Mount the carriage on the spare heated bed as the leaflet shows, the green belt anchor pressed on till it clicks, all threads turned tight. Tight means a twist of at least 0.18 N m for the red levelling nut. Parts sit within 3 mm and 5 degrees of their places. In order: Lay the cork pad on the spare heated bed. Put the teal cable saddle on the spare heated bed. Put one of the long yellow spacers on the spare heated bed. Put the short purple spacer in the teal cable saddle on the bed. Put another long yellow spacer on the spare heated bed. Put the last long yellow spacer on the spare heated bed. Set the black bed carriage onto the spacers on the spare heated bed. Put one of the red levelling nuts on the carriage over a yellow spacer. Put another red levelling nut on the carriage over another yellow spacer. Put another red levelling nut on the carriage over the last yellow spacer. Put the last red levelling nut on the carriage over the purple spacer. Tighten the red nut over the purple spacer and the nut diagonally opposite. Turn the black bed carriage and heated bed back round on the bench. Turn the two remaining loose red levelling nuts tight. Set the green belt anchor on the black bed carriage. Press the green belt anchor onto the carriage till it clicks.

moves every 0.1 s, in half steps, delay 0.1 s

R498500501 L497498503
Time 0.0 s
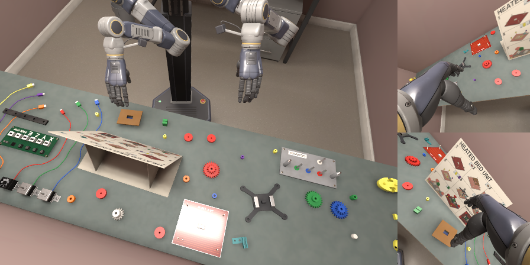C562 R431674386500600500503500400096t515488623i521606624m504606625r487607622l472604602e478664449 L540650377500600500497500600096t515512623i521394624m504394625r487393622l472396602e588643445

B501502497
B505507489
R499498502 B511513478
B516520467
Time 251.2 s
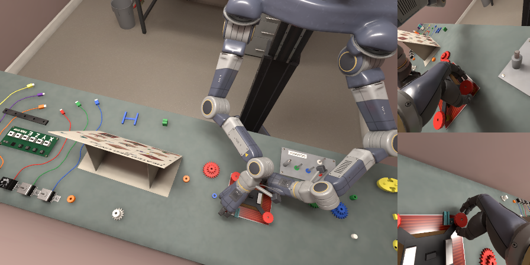C562 R536718284500600500430500429042t513517624i524573625m506576625r490543556l478542551e520678373 L581718304500600500582500443042t515483625i524426625m505427625r489457556l478458551e663660329

R499500502500428500500t501499500r500498506l501498506 L499500502498426499500m501498500r501502506l500501504
R499498504498418499500t501501500l500499503 L501498502500416500500t500499500r500500502l500500503e553516542
R499498504498416499500r500500504l500500503 L499498502500414500500r500500502
R499498502498416499500r500500502l500500502e456490515 L499500502500412500500r500501503l500500502
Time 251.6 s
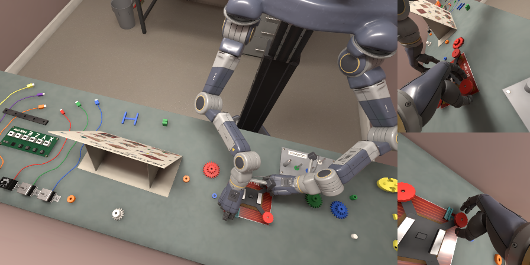C562 R536718284500600500471500404048t514515624i524577625m506578625r490541562l478540556e512681380 L581718304501600500599499488048t515485625i524422626m507422625r490459562l478459556e673664337

R498498501498422499500r500500502 L499500504500412500500
R498498501500452500500r500500502 L497498503500414500500r500500502
R499498502500482500500l501500501 L498498501498420501500r500499502l501502502
L500498500498448501500
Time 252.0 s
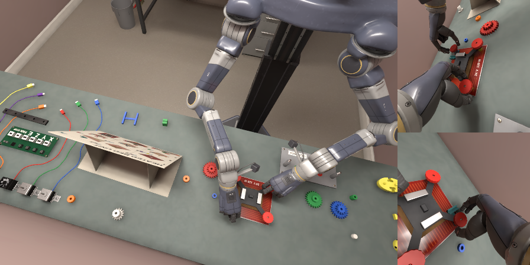C562 R536718284500600500524500403047t515515624i524577625m506578625r490541565l478540558e505679382 L580718304500600501582499557047t515485625i524422626m507422625r490460565l478460558e675674347

R499498502 L502498501l501501501
hold
Rr500499500l500499501 L502500501501500498500
hold
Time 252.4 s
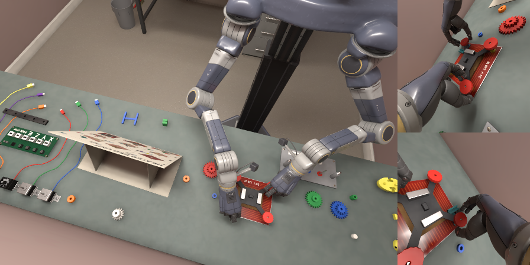C562 R536718284500600500524500403047t515515624i524577625m506578625r490541566l479540559e505679382 L581718304500600500572500569047t515485625i524422626m507422625r490459566l479461559e674676349

hold
R501498504500502500500t500504500i500496500m500496500 L499500502t500495500i500504500m500505500
Rt500505500m500495500 L498500499500502500500i500505500
R501500504500504500500t500505500i500495500m500495500 L498498499500504500500t500495500i500505500m500505500
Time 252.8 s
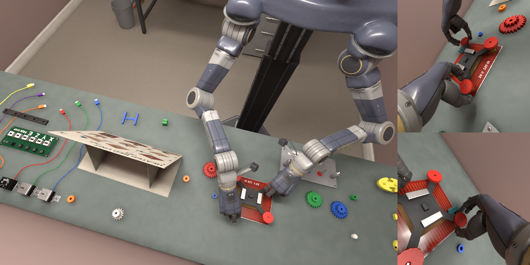C562 R536718284500600500524500403046t515516624i524576625m506577625r490540566l479539560e505679382 L581718304501600500572500569045t515484625i524423626m507423626r490459566l479461559e673675348

Rt500504500i500496500m500495500 L500498500t500495500i500505500m500506500
R501500502500502500500t500499500i500496500m500495500 L499498502498502499500t499500500i500506500m500501500
R499500502500504500500t501506499i499498500m500497499 L501498502498504499500t500494499i500503499m500503499
R499500502500512500500t502518496i499493498m500493497r500501498l500501498 L501500502500512500500t501481496i499507498m499508497r500500497l500500498
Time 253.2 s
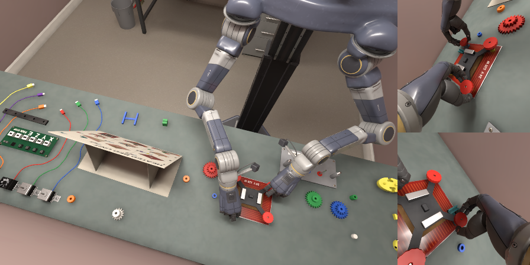C562 R536718284500600500521500402038t515519625i524571625m506572626r490540566l479539560e505679382 L580718304501600500574500567038t515481625i524429626m507428626r490459566l479461559e674675348

R501498504500522500500t503530491i498488497m500488495r500500497l501500497 L501500502500522500500t502471491i498513496m499513495
R501498502500528500500t504531490i498487496m500487495r500500497l501500497 L499498502500528500500t502469490i498514496m499514495r500500497l501500497
R500498500498530499500t506531491i498485497m500484495r500500497l501501497 L499498502500530500500t500469490i498516496m500515495r500500497
R498498499498520499500r500500497l501500497 L499498502500520500500t499470490r500500497l501499498
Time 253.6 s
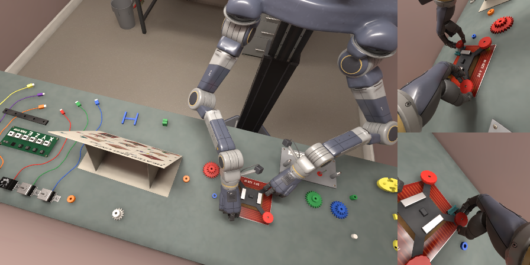C562 R536718284500600500507500400034t512522624i524571625m506572625r490540563l479539557e507680383 L581718304501600500582499557034t518478624i523428625m505429625r490460563l479461557e675672346

R498498501r500500497l500500498 Lt497471490r500500497l500500498
Rt510532490r500500497l500500498 Lt496471490r500500497l500500498
hold
R498498501500504500500t511532490r500501498l500501498 L499498504500506500500t495471490r500499497l500499498
